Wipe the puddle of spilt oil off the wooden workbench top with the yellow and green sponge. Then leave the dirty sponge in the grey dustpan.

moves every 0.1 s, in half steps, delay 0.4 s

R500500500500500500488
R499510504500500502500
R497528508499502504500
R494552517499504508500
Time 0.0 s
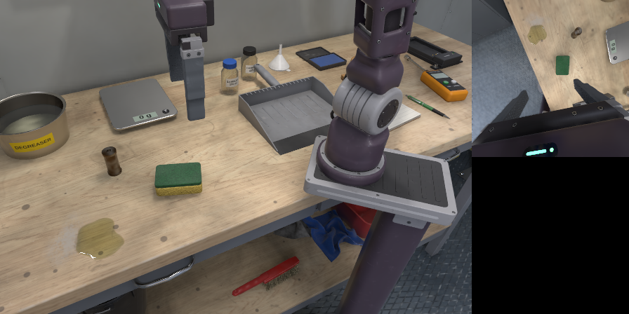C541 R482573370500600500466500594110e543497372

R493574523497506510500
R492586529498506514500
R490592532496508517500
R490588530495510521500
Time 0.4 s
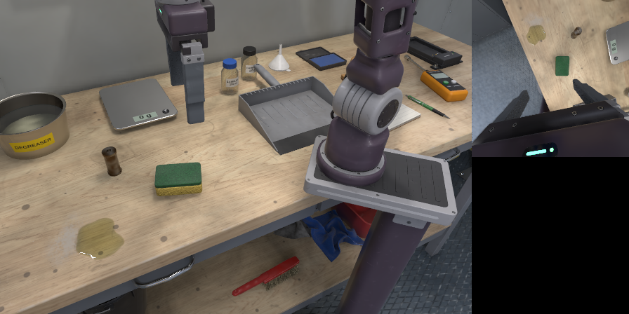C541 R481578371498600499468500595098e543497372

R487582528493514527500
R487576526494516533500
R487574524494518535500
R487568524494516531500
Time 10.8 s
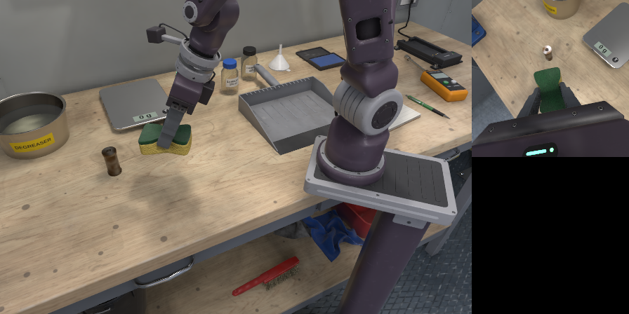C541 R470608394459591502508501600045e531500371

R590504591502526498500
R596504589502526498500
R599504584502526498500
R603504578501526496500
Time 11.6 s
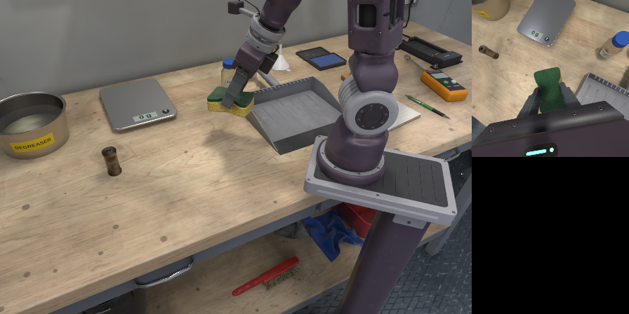C541 R503608428463592515541501591045e542497384

R607516565499526496500
R592536555500522498500
R570558542500516498500
R546578526
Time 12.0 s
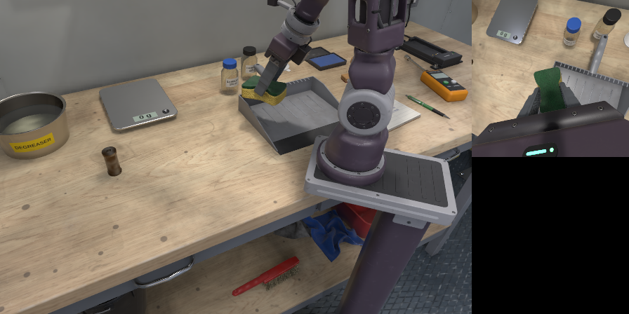C541 R523608441467592521556501583045e544497390

R528582515
R517572508
R510554503
R504530501
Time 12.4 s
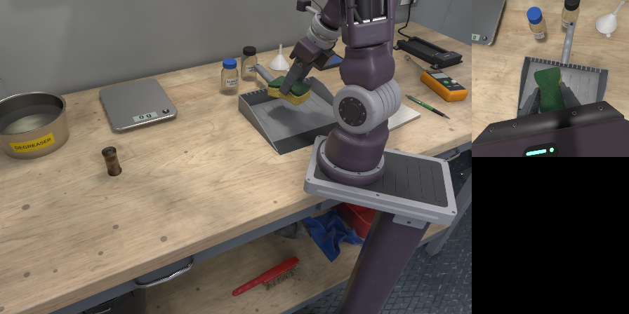C541 R537618450470592524565501576045e540503408

hold
R500502500
hold
hold
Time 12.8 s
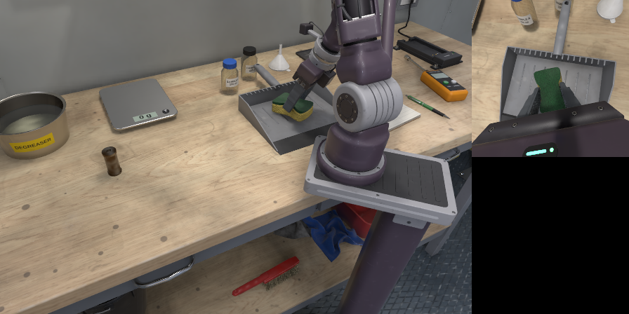C541 R539629451471592524565501576045e540510422

R500500500500500500540
R500500500500500500540
R500500500500500500540
R500502500500500500530
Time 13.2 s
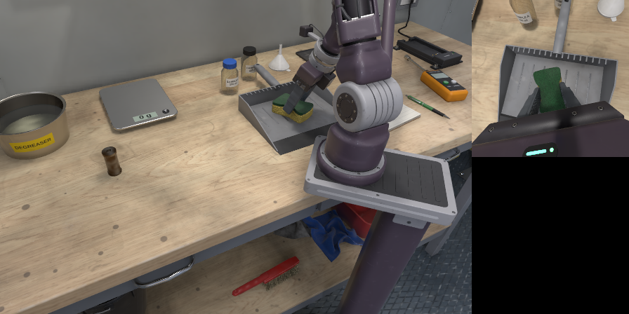C541 R539629451471592524565500576045e540510423

hold
R500500500
R500488500
R502466498
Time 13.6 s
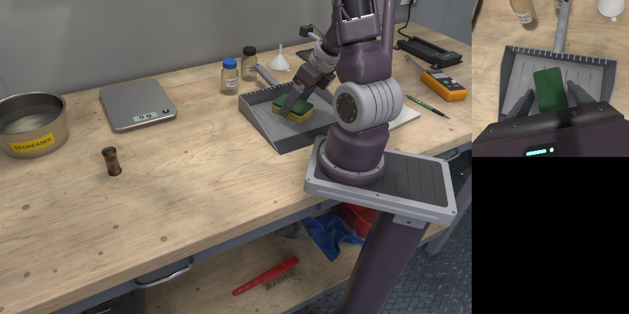C541 R539629451471592524565500576085e540510423

R503444496
R505426495
R507418495
R507416495
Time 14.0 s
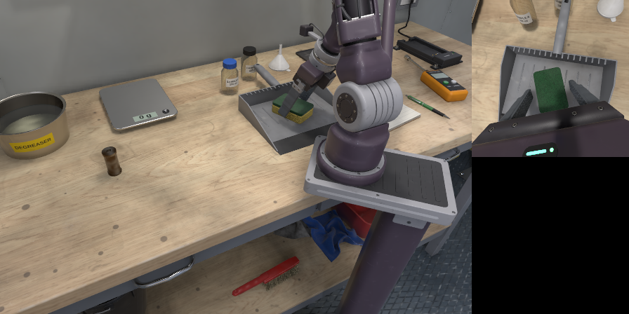C541 R539626451471592524565501576088e540509420

R505424495
R505436495
R504456498
R502478500
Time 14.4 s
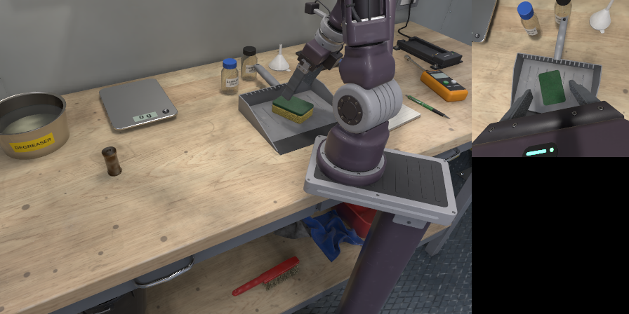C541 R541611450470592524565501576088e543500402

hold
hold
hold
hold
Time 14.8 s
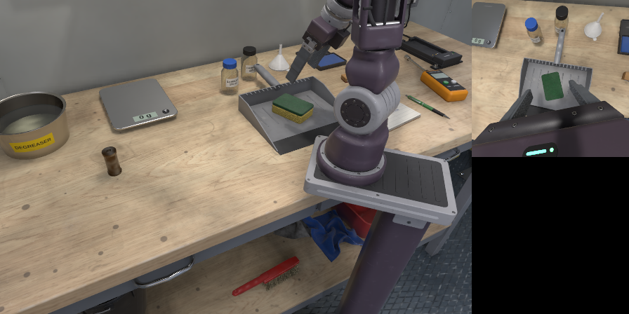C541 R541602449471592524565501576088e549497391

hold
hold
hold
hold
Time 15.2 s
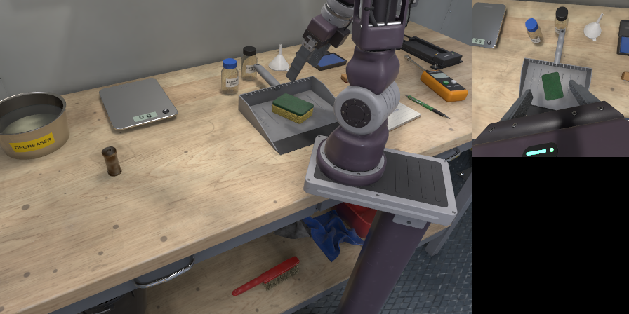C541 R541602449471592524565500576088e549497391

hold
hold
hold
hold
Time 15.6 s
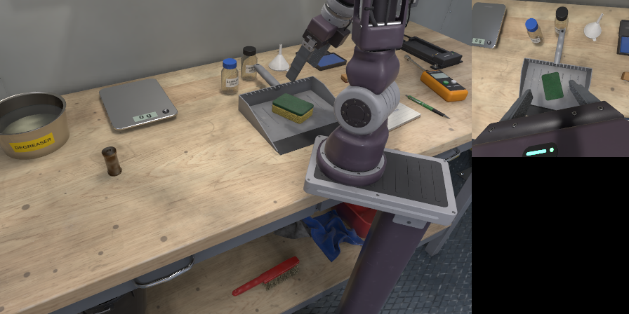C541 R541602449471592524565501576088e549497391

hold
hold
hold
hold
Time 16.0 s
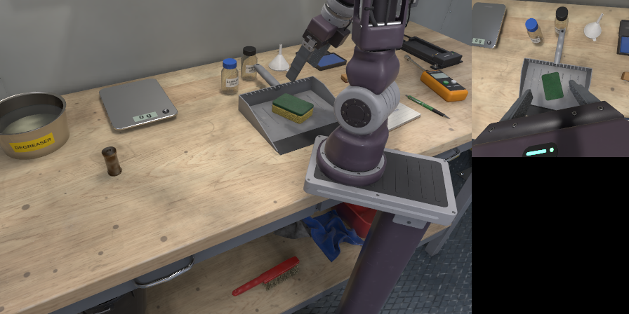C541 R541602449471592524565501576088e549497391

hold
hold
hold
hold
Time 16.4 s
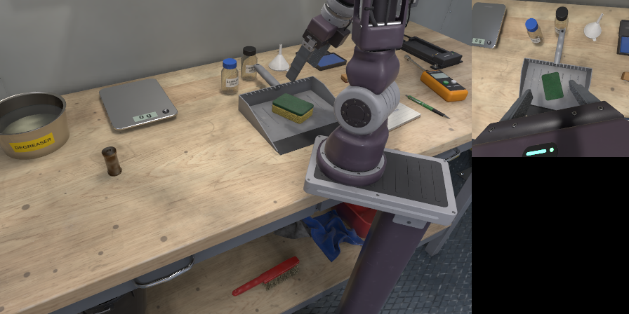C541 R541602449471592524565501576088e549497391

done
